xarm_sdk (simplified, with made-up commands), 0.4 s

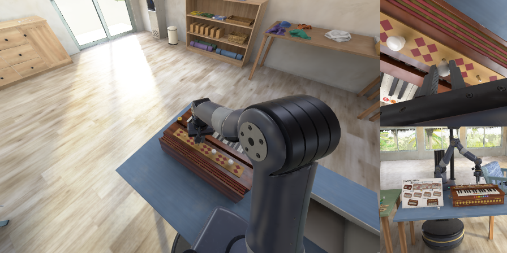R 329 396 192, 0 0 -100, -71 70 0, 22. Base. Camera 1 201 775, 50 38 -78, 61 -79 0
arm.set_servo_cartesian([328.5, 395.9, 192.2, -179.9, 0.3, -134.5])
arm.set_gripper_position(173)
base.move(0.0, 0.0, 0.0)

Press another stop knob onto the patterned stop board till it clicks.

arm.set_servo_cartesian([328.9, 396.4, 181.7, -179.9, 0.2, -134.5])
arm.set_gripper_position(0)
